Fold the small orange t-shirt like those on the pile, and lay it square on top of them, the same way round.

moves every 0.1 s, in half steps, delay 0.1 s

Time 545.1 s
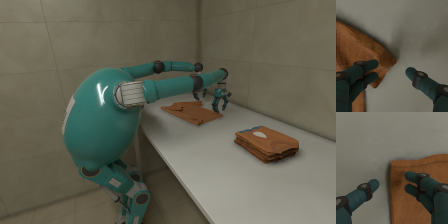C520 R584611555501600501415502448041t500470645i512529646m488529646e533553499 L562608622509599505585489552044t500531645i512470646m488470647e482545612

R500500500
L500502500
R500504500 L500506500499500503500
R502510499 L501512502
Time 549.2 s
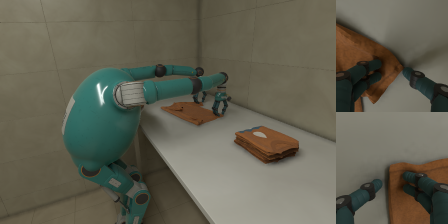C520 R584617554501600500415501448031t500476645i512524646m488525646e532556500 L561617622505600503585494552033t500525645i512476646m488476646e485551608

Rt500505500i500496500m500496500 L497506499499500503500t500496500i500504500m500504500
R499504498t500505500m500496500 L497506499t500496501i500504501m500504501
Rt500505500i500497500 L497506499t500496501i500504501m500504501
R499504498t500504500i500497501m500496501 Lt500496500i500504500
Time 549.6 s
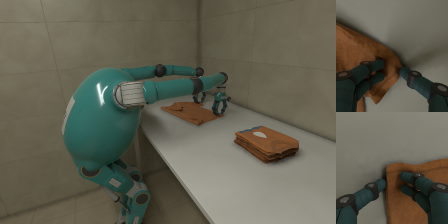C520 R584617554501600500415501448021t500482645i512520646m488521646e533557498 L561618622503600502585496552023t500521645i512480646m488481646e485551608

R497504499t500504500i500497501 L497506499t500494500i500505500m500505500
R499504498t500504500i500496500m500496500 L496506500t500494500i500505500m500505500
R499506498t500504500i500495500m500495500 L496506500t500495500m500504500
R499506498t500505500m500495500 L497506499500498500500t500494500i500504501m500504501
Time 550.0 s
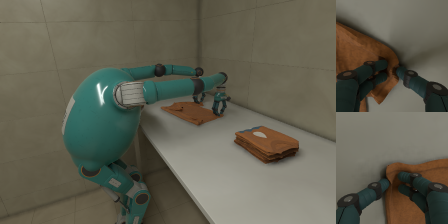C520 R583617553501600500415501448012t500487645i512517646m488517647e534557496 L560617621504600502585496552012t500515646i512486646m488486646e484550610

R499506498t500505500i500496500m500496500 L497506499t500494500i500504501m500504501
R499506498t500505500i500496500m500495500 L497506499499500503500t500494500i500504501m500504501
R499506498t500505500i500496500 L498508501t500494500i500505500m500505500
Rt500505500i500496500m500496500 L501508502500500500500t500494500i500506500m500505500
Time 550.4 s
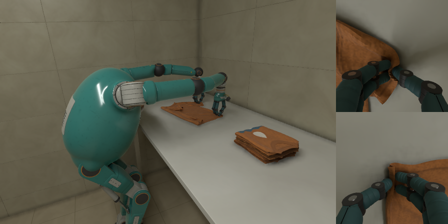C520 R583617553501600500415501448003t500492646i512512646m488512646e535557495 L559617621503600502585496552001t500509646i512491647m488491647e484550610

Rt500505500i500496500m500495500 Lt500493499i500506500m500505500
Ri500495500m500495500 L501508502t500498499i500506500m500506500
Rt500502499i500495500m500495500 Lt500491496i500506498m500505498
Ri500494500m500494500 L501508502t500481491i500513494m500513494
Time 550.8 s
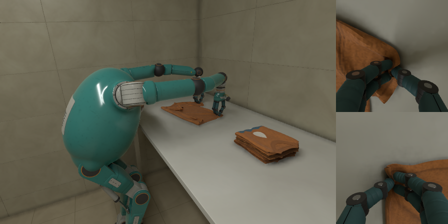C520 R582617553501600500415501448000t500495647i512510647m488510647e535557494 L559617621503600502585496552000t500508648i512493648m488493648e484550610

Ri500494499m500498499 Lt500472484i500519490m500519490
Ri500493499 Lt500470482i500521488m500521489
Rt500507497i500495498m500495498
Rt500516492i500489495m500487495
Rt500524485i500482490m500481491
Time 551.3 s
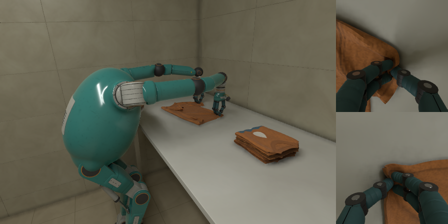C520 R582617553501600500415501448000t500494647i512507647m488508647e535557494 L559617621503600502585496552000t500506647i512494647m488494647e484550611

Rt500527483i500480489m500480489
Rm500481490
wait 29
R500504500 L498502501
R500502500 L496498500
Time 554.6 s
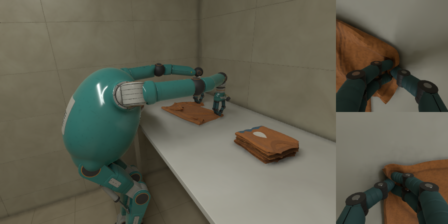C520 R582617553501600500415501448000t500496645i512506646m488505646e535557494 L559617621503600502585496552000t500506647i512494647m488494647e484550611

R499500498501500497500 L495494498502500499500
R499498498 L495488498501500497500
R499498498501500497500 L492484497
R497496499501500497500 L491482495501500497500
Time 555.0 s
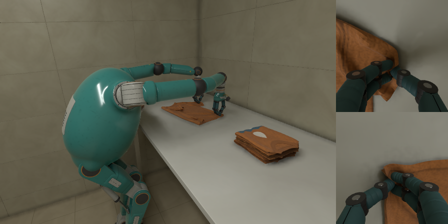C520 R582617553502600501415502448000t500496645i512506646m488504646e537557492 L558615620504600503585495552000t500506647i512494647m488494647e482548613

R497494497503500497500 L489482494
R497492499 L488480492501500497500
R497494497501500497500 L486478491501500497500
R497492497501500497500 L484478491501500497500
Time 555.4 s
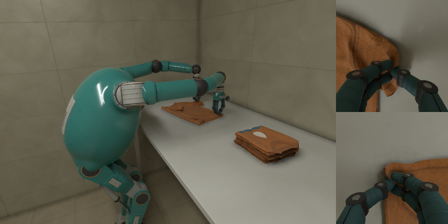C520 R582616552504600502415505448000t500496645i512506646m488504646e538556489 L555611619506600504585493552000t500506647i512494647m488494647e478544617

R497494497503500497500 L480480488501500497500
R495494498503500497500 L480478486501500497500
R494494496502500495500 L477476485503500497500
R494492496502500495500 L474478484503500497500
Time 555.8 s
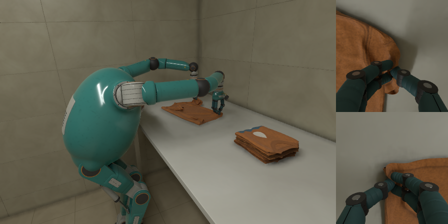C520 R581614552507600504415508448000t500496645i512506646m488504646e540556485 L551606616509599505585490552000t500506647i512494647m488494647e473539621

R493492494503500497500 L472480483501500497500
R491494495503500497500 L472482483501500497500
R491496495503500497500 L471484481501500497500
R492496497502500495500 L469486480502500495500
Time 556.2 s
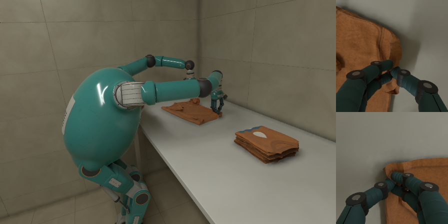C520 R579613551510599506415512448000t500496645i512506646m488504646e541555480 L545601613511599507584487552000t500506647i512494647m488494647e467535626

R494494496502500495500 L466488479
R491496495503500497500 L466490479501500497500
R491498495503500497500 L466494479503500497500
R491500495502500495500 L466498479503500497500
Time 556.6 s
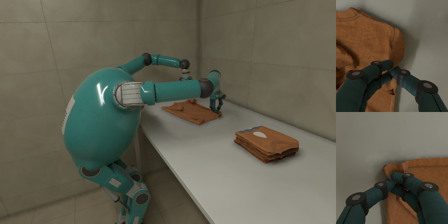C520 R577612550514599508416516449000t500496645i512506646m488504646e542555476 L538599608515598509584483552000t500506647i512494647m488494647e461531629

R493500494502500495500 L467500481501500497500
R493500494502500495500 L469502480501500497500
R491502495503500497500 L470506479503500497500e480488508
R491502495503500497500 L471510481503500497500
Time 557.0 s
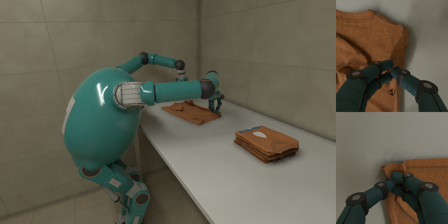C520 R576612549517598510417520449000t500496645i512506646m488504646e543555472 L531599604518598511583479551000t500506647i512494647m488494647e456530632

R494502496502500495500 L472512483501500497500
R494504496502500495500 L473514485500500496500
R494506496503500497500 L475514486502500495500
R495506498503500497500 L480516486
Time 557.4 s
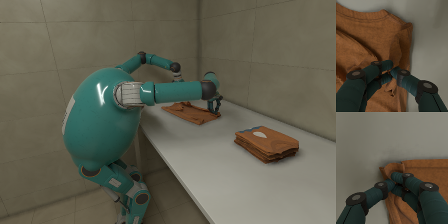C520 R574613548521597512417524449000t500496645i512506646m488504646e544555468 L525602600521597513583476551000t500506647i512494647m488494647e452529634

R495504498501500497500 L482516488501500497500
R497506497501500497500 L483518489501500497500
R497506497503500497500 L484518491501500497500
R497506497502500495500 L486518492501500497500
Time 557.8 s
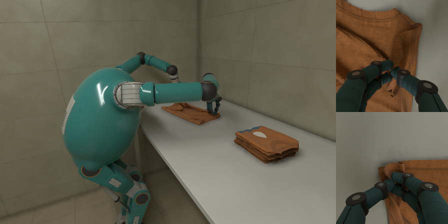C520 R573614547523596514418527450000t500496645i512506646m488505646e544556466 L521605598523596514582473550000t500506647i512494647m488494647e451530635

R497504499 L489516494501500497500
R497504499501500497500 L491514495504500499500
R497504499 L491514495
R499504498501500497500 L494512496501500497500
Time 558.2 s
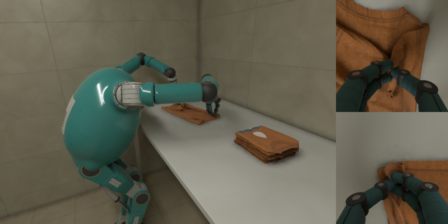C520 R573615547525596515419529450000t500496645i512506646m488505646e544557465 L519608596525596516582471550000t500506647i512494647m488494647e451531635

L495510498
R500502500 L495510498
R500502500
hold
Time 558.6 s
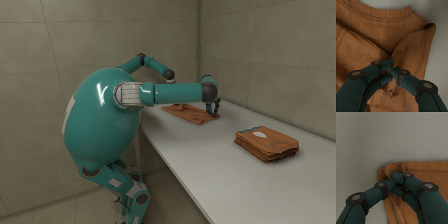C520 R572615547526595516419530450000t500496645i512506646m488505646e544557464 L518611596526595516581470550000t500506647i512494647m488494647e451532636

hold
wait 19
R497498497502500499500
R491496495501500497500
R491496493501500497500 L499500498502500499500
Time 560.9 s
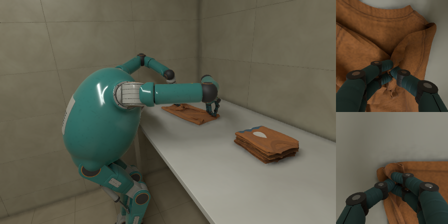C520 R572615547526595516419531450000t500496645i512506646m488505646e544557464 L518611596526595516581470550000t500506647i512494647m488494647e451532635

R489496494503500497500
R488498492503500497500 L497502499
R486498492503500497500e500492485
R488498492 L497500499
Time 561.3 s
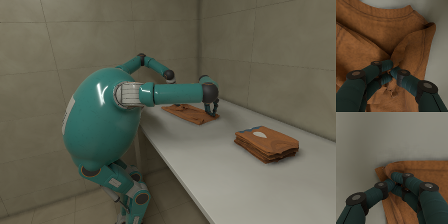C520 R570614545529594518420534451000t500496645i512506646m488505646e544557461 L518611595526595517581469550000t500506647i512494647m488494647e451532635

R488498492 L499500498
R486504492 L499502498
R489502494 L499500498
R491502493 L497500499
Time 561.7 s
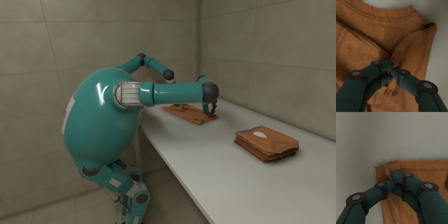C520 R567614543529594518420535451000t500496645i512506646m488505646e544556458 L517611595526595517581469550000t500506647i512494647m488494647e451532635

R491502495
hold
R497502499
hold
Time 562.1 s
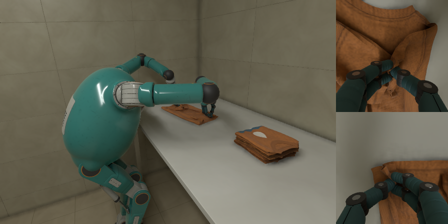C520 R565615542529594518420535451000t500496645i512506646m488505646e544556457 L517611595526595517581469550000t500506647i512494647m488494647e451532635

hold
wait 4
R500500500497500503500t500520487i500484491m500485492 L499500496499500503500t500476485i500517490m500517490
R499498498496500506500t500502496i500500497m500501498 L496500495498500505500t500496494i500500496m500500496
R497498497497500508500t500480500i500518500m500519500 L497500497496500506500t500519498i500482499m500481499
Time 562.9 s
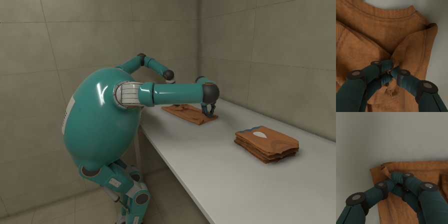C520 R565615542528594518419533451000t500496645i512506646m488505646e544556457 L517611595525595516581470550000t500506647i512494647m488494647e451532635

R497500497495500509500t500473501i500524501m500521501 L497498497494500507500t500529499i500479500m500476500
R499500496495500509500t500472501i500523501m500525501 L496498495494500507500t500529501i500474501m500473501
R499498496495500509500t500485500i500512500m500514500 L494500496496500506500t500516500i500484500m500485500
R499498496495500509500t500495500m500507500 L495500498497500508500t500505500i500492500m500494500
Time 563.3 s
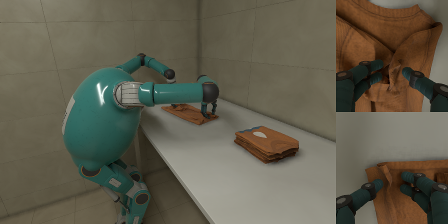C520 R564615541523596514418527450035t500473646i512526647m488524646e544555459 L516611594521597513583476551039t500530645i512475647m488473646e451532635

R497500497494500507500i500501500 L497500497497500508500
R497500497494500507500t500501500 L496500495496500506500e501492497
R497500497495498509500 L494500496496500506500
R499498496497500508500 L495498498496500506500
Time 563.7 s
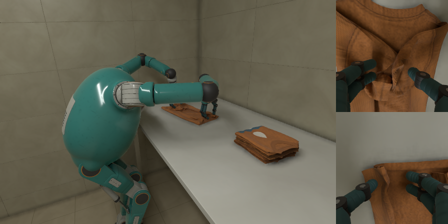C520 R564615540517598510416520449046t500468645i512531646m488531646e544555461 L515611593516598510584481551051t500535645i512467646m488466646e452531635

R499498498497500508500 L497498497494500507500
R499500496495500509500 L497500497495500509500
R499498496495500509500 L497500497497500508500
R499498496495500509500 L496500495496500506500
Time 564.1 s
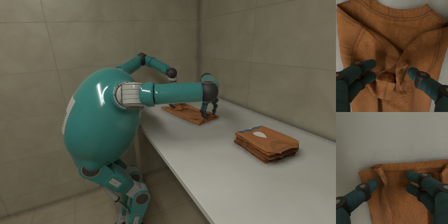C520 R563614540511599507415513448045t500468645i512531646m488531646e544555462 L514611592510599506585488552051t500535645i512467646m488467646e452531635

R497500499496500506500 L494500496496500506500
R497500499497500503500
hold
L500500500
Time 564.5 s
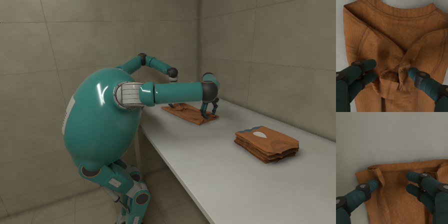C520 R563614539506600504415507448045t500468645i512531646m488531646e544555464 L513611591507600504585492552051t500535645i512467646m488467646e453532634

hold
hold
R497502497 L497498497499500503500
R493502492499500503500 L491498495
R489500489 L491496493499500503500
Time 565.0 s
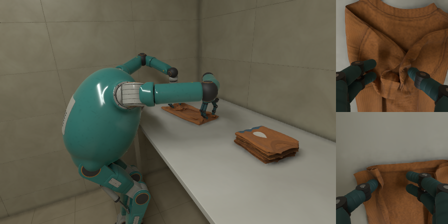C520 R562614538506600503415507448045t500468645i512531646m488531646e544555463 L512610591505600503585494552051t500535645i512467646m488467646e453532634

R487500490499500503500 L491494493497500503500
R487500490498500505500 L493492494497500503500
R487498490 L497490497497500503500
R486492491 L499486498497500503500
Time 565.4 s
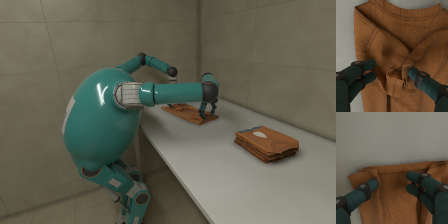C520 R559614536503600502415504448045t500468645i512531646m488531646e544556462 L510609590503600502585496552051t500535645i512467646m488467646e452531634

R486486491e500486489 L500484500499500503500
R489482494 L500482500499500503500
R495480498 L502480499499500503500
R497480499 L502480499499500503500
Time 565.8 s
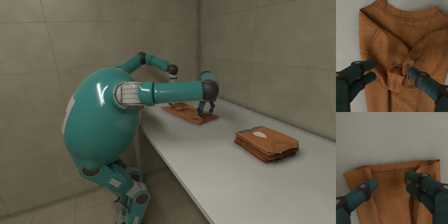C520 R557611535503600502415504448045t500468645i512531646m488531646e544553460 L510605589501600500585499552051t500535645i512467646m488467646e452530634

R500478500 L501480502499500503500
R500480500 L501482502
R500480500 L503482501
R500478500 L504482500
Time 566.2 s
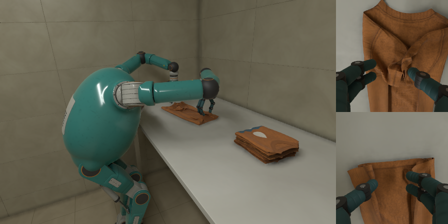C520 R557607535503600502415504448045t500468645i512531646m488531646e544551459 L510601590500600500585500552051t500535645i512467646m488467646e452528634

R500478500 L506484500
R500480500 L506486500
R502484499 L505488502
R500484500 L503490503
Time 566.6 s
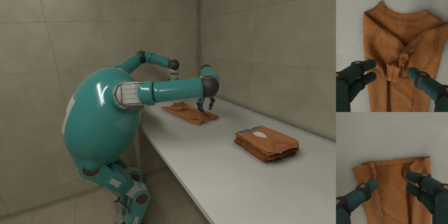C520 R557602534503600502415504448045t500468645i512531646m488531646e544549460 L512598590500600500585500552051t500535645i512467646m488467646e452527633

R500486500 L503492503
L503494501
R500498500
hold
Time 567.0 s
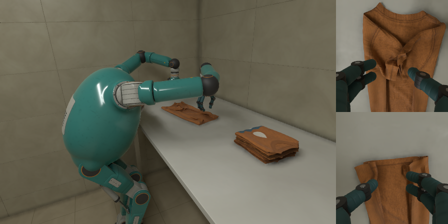C520 R557600534503600502415504448045t500468645i512531646m488531646e544548460 L512596590500600500585500552051t500535645i512467646m488467646e452527633

hold
R497500499500504500500 L503500501500504500500t500492500i500508500m500508500
R497498497500508500500 L505500502500508500500t500488500i500512500m500512500
R498496494502510499500 L506500504500510500500t500488500i500512500m500512500
R498496494502510499500 L506500504500510500500t500498500i500502500m500501500
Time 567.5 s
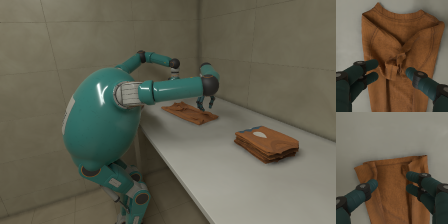C520 R556600534503600502413504450045t500468645i512531646m488531646e544548459 L513596590500600500587500550039t500529645i512472647m488472646e452527633

R496496495500510500500 L508500503500512500500t500490497i500508498m500507498
R496496495500512500500 L508502503500514500500t500498500i500501500m500501500
R498494494502514499500 L509502505500514500500t500489497i500509498m500509498
R498496494502514499500 L509500505500514500500t500500502i500501501m500501501
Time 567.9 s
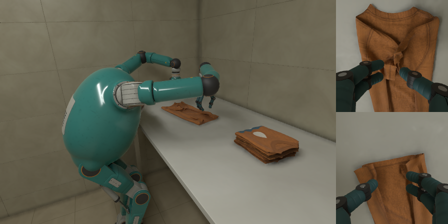C520 R556599533504600502410504458045t500468645i512531646m488531646e544547458 L514596591500600500591500542022t500519644i512480646m488479646e453527633

R495496493502514499500 L508500503500514500500t500497499i500503499m500503499
R495496493502514499500 L508500503500516500500t500490497i500508498m500508498
R495494493502514499500 L510500505502516499500t500502501i500499501m500500501
R495496493500516500500e499488492 L510500505502516499500t500505502m500498502
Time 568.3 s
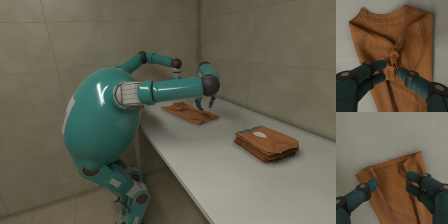C520 R555598532504600504406505468045t500468645i512531646m488531646e544547456 L516596592500600500595500531013t500515643i512484645m488484645e454528633

R495496493500516500500 L510502505500516500500e505496496
R494496496501516497500 L509502505500518500500
R494496496501518497500 L510500505500518500500
R495498493502518499500 L508502503500518500500
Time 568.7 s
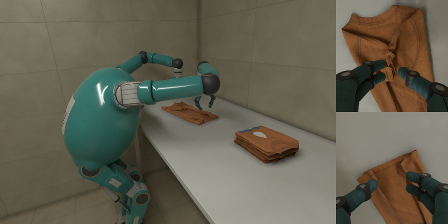C520 R554597530506600504402506479045t500468645i512531646m488531646e544545454 L518596593500600500598500519020t500519645i512482647m488482647e455528632

R495496493502518499500 L510500503500520500500
R493498494502518499500 L510500505500520500500
R491498495502518499500 L509502505500520500500
R494500496502518499500 L508502503500520500500
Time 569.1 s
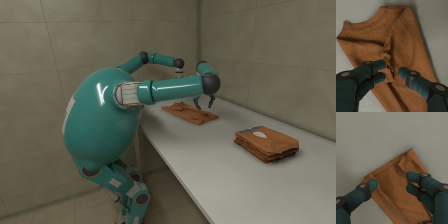C520 R552596529507600504401507493045t500468645i512531646m488531646e544545452 L520597594500600500600500504020t500519645i512482647m488482647e456529632

R494500496503518501500 L508502503500520500500
R491500495504520500500 L508502503500520500500
R491500495504520499500 L507502502500520500500
R491500495502520499500 L507502502500520500500
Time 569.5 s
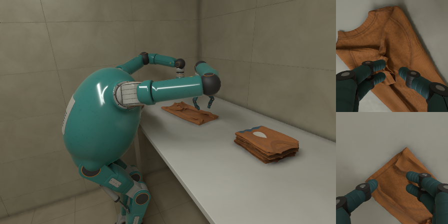C520 R551596528508600506401507508045t500468645i512531646m488531646e544545450 L522597595500600500599500489020t500519645i512482647m488482647e457530631

R491500495503520501500 L505502502500520500500
R492500497504518500500 L505502502500520500500
R494500496504518500500 L504504500500522500500
R493500494503520501500 L504506500500522500500
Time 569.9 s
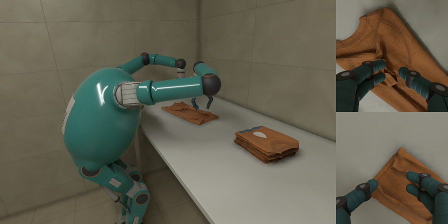C520 R549596527509599507403507522045t500468645i512531646m488531646e544545449 L523597595500600500596500474020t500519645i512482647m488482647e458531631

R493500494503520501500 L507508502500520500500
R494500496504520499500 L507510502500520500500
R495500498504520499500 L506510500500520500500
R493500498503518501500 L504510500500520500500
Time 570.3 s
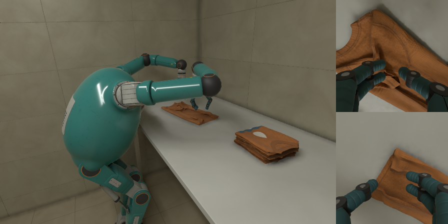C520 R548596526510599508407506537045t500468645i512531646m488531646e543545447 L525599595500600500591500458020t500519645i512482647m488482647e459532631

R494500496503518501500 L504512500500520500500e502502499
R496500495504518500500 L504512500500520500500e502502499
R497502497504518500500 L506512498500520500500e506506498
R496504500503518501500 L504514499500520500500e506506498
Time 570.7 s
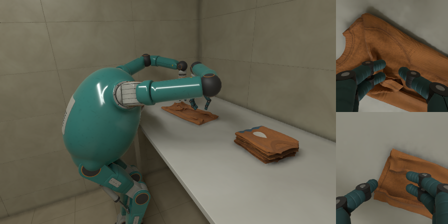C520 R546596525511599509414505550045t500468645i512531646m488531646e543545446 L526602596500600501584500445020t500519645i512482647m488482647e460533630

R496502500503518501500 L504514500500520500500
R496500500504518500500 L504512500500518500500
R496504500504518500500e499494496 L502514499500518500500
R496506500503516501500 L502512499500518500500
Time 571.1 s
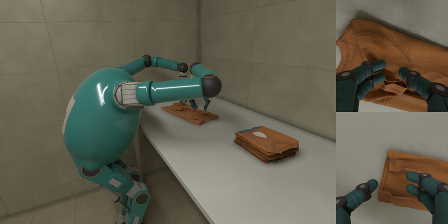C520 R545597525512599510421503562045t500468645i512531646m488531646e543545445 L527605595500600501574501433020t500519645i512482647m488482647e462535630

R496504500503516501500 L503512501500518500500
R496504500503516501500 L503512501500516500500
R496504500503514501500 L500512500500516500500
R496506501503514501500 L497510499500516500500
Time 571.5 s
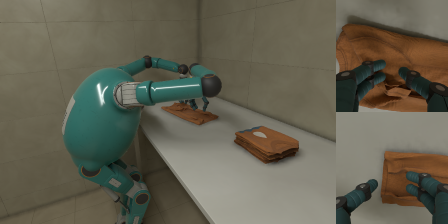C520 R545598525512599511430501571045t500468645i512531646m488531646e543545444 L527607595500600501565501424020t500519645i512482647m488482647e462537630

R496506501504514500500 L488510492500514500500
R496508501503512501500 L477510485500512500500
R497508499503512501500 L469508480500512500500
R496510500503512501500 L464508480498510501500
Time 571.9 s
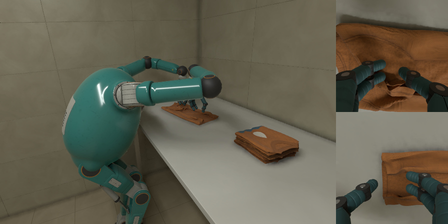C520 R544599525513598512437498578045t500468645i512531646m488531646e543546444 L525610594500600501556501417020t500519645i512482647m488482647e461538631

R496510501503512501500 L467510481
R496510501503510503500 L472510483
R498510501503508503500 L477510485500500500500
R498510501501508502500 L480508486
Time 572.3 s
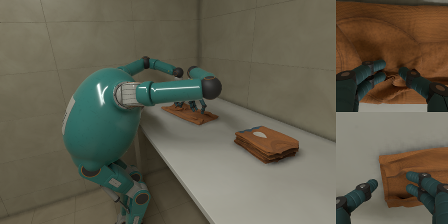C520 R543601525512598513444496583045t500468645i512531646m488531646e543547444 L518612590500600500552500415020t500519645i512482647m488482647e458538633

R498506501500506500500 L486504492
hold
hold
hold
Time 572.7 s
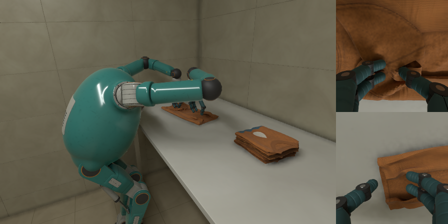C520 R542602526512598513448495585045t500468645i512531646m488531646e543548444 L515613588500600500552500415020t500519645i512482647m488482647e457538633

hold
L500502500
L500506500
L500508500
L500508500
L500510500
